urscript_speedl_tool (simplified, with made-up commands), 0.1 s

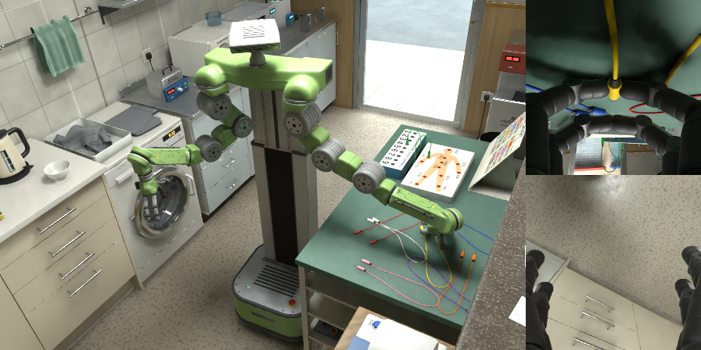R -556 1199 1530, 4 100 0, 1 0 -100, 126, tips 18 -74 147, 18 74 147, -18 74 147, -18 -74 147. L 561 1296 1390, 10 74 66, -99 0 15, 6, tips 18 12 130, 18 -11 130, -18 -6 130, -18 6 130. Base. Camera 2111, -5 57 82, 100 9 0

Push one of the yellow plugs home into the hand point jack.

right: speedl(in_tool([0.000, 0.000, 0.000, 0.00, 0.00, 0.00]), a=5)
right: rq_move(0)
right: set_thumb([0.000, 0.000, 0.000])
right: set_index([0.000, 0.000, 0.000])
right: set_middle([0.000, 0.000, 0.000])
right: set_ring([0.000, 0.000, 0.000])
left: speedl(in_tool([-0.042, 0.001, -0.047, 0.00, 0.00, 0.00]), a=5)
left: rq_move(255)
left: set_thumb([-0.001, 0.022, 0.022])
left: set_index([0.000, -0.039, 0.027])
left: set_middle([0.000, -0.040, 0.030])
left: set_ring([0.000, 0.040, 0.030])
set_base([0.000, 0.000, 0.00])
